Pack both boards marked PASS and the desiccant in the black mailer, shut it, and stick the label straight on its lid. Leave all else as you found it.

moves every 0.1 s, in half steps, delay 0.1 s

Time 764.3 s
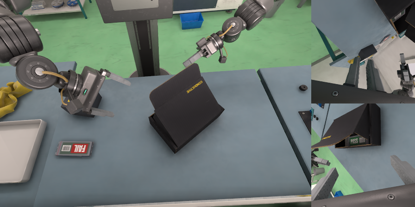C562 R467605311566574510447556436106e385551359 L525626364419547465494435425014e628578429

R419540540494504492500 L541496463558446505500
R439528531496502494500 L539494463556444505500
R456516523496502496500 L535494463554442505500e489468474
R480506510 L529498461548444507500e489470468
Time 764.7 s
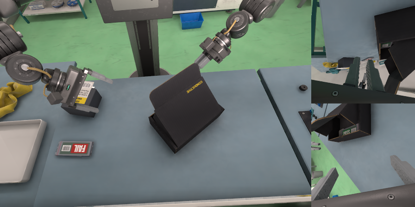C562 R449612320571571504448555435106e361560367 L534625356433562459533475409014e627575426

R494502504 L519504466538452507500e487478466
L505512470526466503500
L496516478514480502500
L494512488506490500500
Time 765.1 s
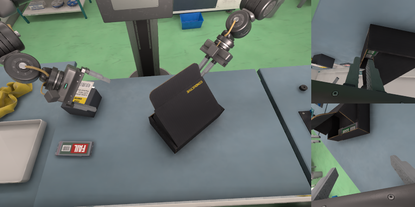C562 R448613320571571503448555434106e357560369 L537626349443570457560498420014e624570419

L498504496502496500500
hold
hold
L498500500
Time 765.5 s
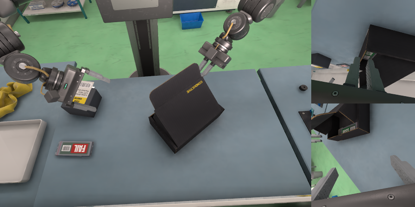C562 R448613321571571503448555434106e357560369 L536628348445571456562500422014e623570416

L494506496
L488514490500502500500
L484522486
L482524484500500500495
